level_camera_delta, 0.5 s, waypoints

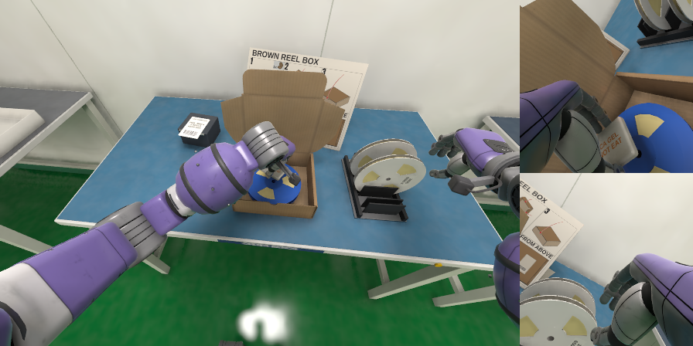R 381 322 290, 13 91 40, 27 -42 86, 32, tips 15 23 124, 21 70 125, 4 70 125, -13 71 121. L 48 450 384, -17 97 17, -58 4 -81, 51, tips 13 -11 124, 21 -76 125, 4 -77 125, -12 -70 121. Base. Camera 556, 0 78 63, 100 0 0

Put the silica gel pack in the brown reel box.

R500500500500500500501t500500500i500501500m500500500r500500500 L502507500500501499486t501487499i500507499m500504499r500500500 B500500500
